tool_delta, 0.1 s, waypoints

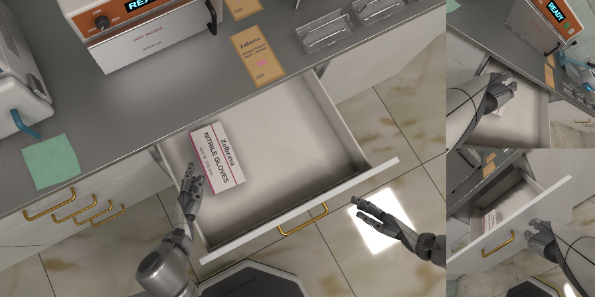R 344 1036 0, -83 47 -30, -3 50 87, 40, tips 30 104 101, 29 155 104, 5 166 110, -19 156 105. L -1 897 99, 85 34 40, 52 -49 -70, 40, tips 30 -104 101, 29 -155 105, 5 -165 110, -18 -153 110. Camera 1884, 0 97 22, 100 0 0

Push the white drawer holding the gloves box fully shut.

R521534507496503494499t500499501i499500501m500499501r500499501 L501504498499499501499t500500500i500500500m500500500r500497496
